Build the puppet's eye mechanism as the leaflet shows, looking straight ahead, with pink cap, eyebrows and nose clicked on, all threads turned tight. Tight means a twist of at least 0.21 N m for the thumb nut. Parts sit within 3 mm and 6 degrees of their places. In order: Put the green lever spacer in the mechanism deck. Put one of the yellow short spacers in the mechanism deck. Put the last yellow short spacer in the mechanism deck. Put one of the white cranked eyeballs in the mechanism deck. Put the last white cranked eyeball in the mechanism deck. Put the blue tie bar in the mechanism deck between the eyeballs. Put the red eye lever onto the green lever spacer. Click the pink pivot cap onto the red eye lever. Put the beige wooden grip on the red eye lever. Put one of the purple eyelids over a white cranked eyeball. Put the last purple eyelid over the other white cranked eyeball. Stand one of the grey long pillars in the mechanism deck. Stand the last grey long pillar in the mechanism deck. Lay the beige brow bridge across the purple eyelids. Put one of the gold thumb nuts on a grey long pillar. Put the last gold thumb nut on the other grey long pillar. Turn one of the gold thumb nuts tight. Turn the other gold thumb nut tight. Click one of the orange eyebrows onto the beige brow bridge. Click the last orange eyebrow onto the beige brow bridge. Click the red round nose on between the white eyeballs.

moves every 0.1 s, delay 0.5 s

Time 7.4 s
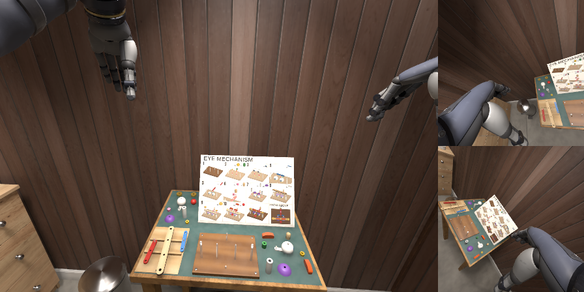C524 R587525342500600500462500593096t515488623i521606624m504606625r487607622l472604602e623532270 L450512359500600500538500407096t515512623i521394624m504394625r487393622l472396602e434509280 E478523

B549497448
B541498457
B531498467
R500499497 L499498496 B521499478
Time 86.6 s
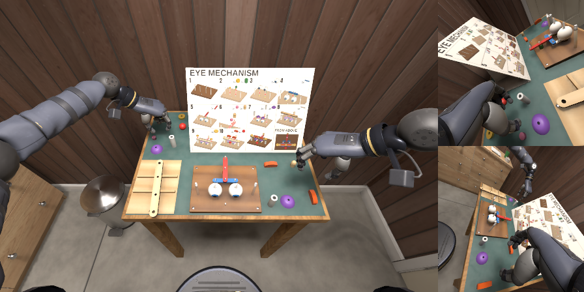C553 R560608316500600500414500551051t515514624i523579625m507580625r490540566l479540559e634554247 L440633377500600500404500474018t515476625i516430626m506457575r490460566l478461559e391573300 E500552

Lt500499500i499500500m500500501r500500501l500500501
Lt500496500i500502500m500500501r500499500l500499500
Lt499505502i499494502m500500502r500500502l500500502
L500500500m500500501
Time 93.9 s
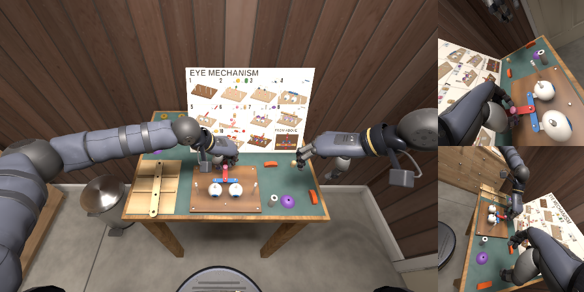C553 R560608316500600500414500551051t515514624i523579625m507580625r490540566l479540559e634554247 L503637338499600500405499468009t515470624i515436625m507457571r490459563l479460557e405581306 E500552

Lt500498500i500502500
Lt500496500i500505500
Lt500496500
Lt500496500i501505500
Lt500496500i501505500
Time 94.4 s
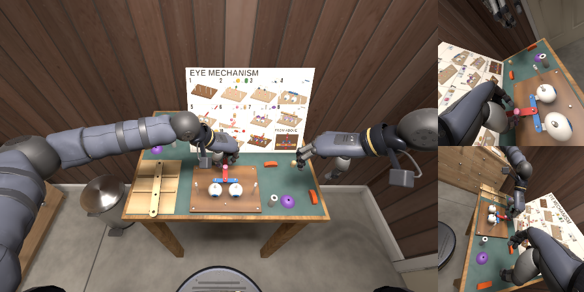C553 R560608316500600500414500551051t515514624i523579625m507580625r490540566l479540559e634554247 L503633338499600500405499468009t515471624i515436625m507457574r490460566l479461559e405579306 E500552

Li501505500
Lt500496500i500505500
Lt500496500i500505500
L500501499t500496500i501504499
L500504499t500496500i501503499
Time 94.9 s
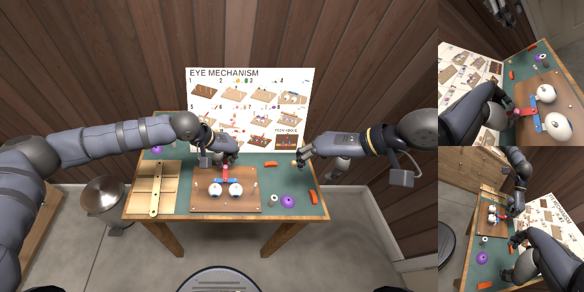C553 R560608316500600500414500551051t515514624i523579625m507580625r490540566l479540559e634554247 L503633338499600500405499468003t515466624i516440626m507457574r490460566l479461559e404579306 E500552

L500506500t500496500
L500507500t500495498i500507498
L499509500t501494497i501508497m500500498r500500498l500500499
L499511500l500500498
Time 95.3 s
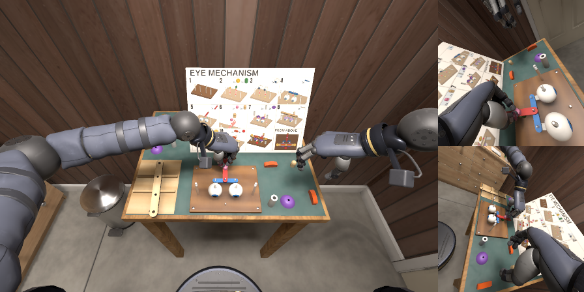C553 R560608316500600500414500551051t515514624i523579625m507580625r490540566l479540559e634554247 L503633338499600500405499468000t515462624i516446626m507457574r490460566l479461559e405579306 E500552

L498514500t501493498i501507498m500500497r500500498
L497516500i501506498r500499498
L497518500
hold
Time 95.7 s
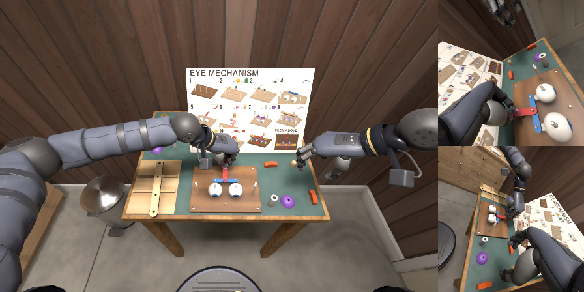C553 R560608316500600500414500551051t515514624i523579625m507580625r490540566l479540559e634554247 L503634338500600500405500468000t515460625i517449625m507457574r490460566l479461559e405580306 E500552

Ll500500499
hold
hold
Rt500499500i500501500
